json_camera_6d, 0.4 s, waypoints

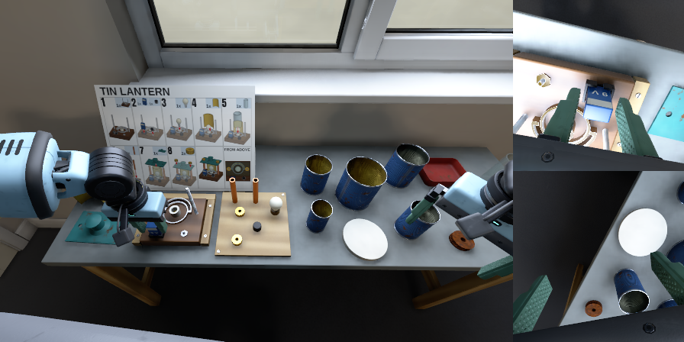R 323 120 391, 0 64 77, -63 -60 49, 110. L -251 136 559, 0 63 78, -100 -1 1, 40. Base. Head 6 50. Camera 582, 0 -64 -76
{"right": {"position": [0.323, 0.120, 0.391], "rotation": [-0.776, 0.484, -0.404, -0.630, -0.600, 0.492], "gripper": 0.110}, "left": {"position": [-0.251, 0.136, 0.559], "rotation": [-0.015, 0.776, -0.630, -1.000, -0.011, 0.009], "gripper": 0.040}, "base": [0.000, 0.000, 0.000], "head": [0.107, 0.871]}

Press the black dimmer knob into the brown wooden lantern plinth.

{"right": {"position": [0.323, 0.120, 0.391], "rotation": [-0.775, 0.485, -0.405, -0.632, -0.599, 0.492], "gripper": 0.110}, "left": {"position": [-0.249, 0.123, 0.544], "rotation": [-0.014, 0.776, -0.631, -1.000, -0.011, 0.009], "gripper": 0.040}, "base": [0.000, 0.000, 0.000], "head": [0.107, 0.871]}
